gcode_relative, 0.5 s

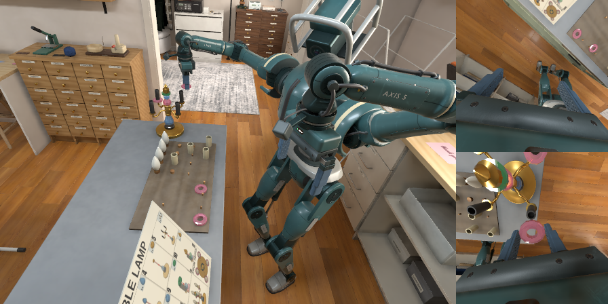R 376 -505 237, 0 0 -100, -11 -99 0, 49. L 370 348 402, 0 0 -100, 0 -100 0, 110. Base. Camera 688 653 763, -34 -71 -62, -92 40 5

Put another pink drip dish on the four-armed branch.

T1 G91 G1 X15.9 Y-4.0 Z-6.5 A0.0 B0.0 C0.0 S38.8
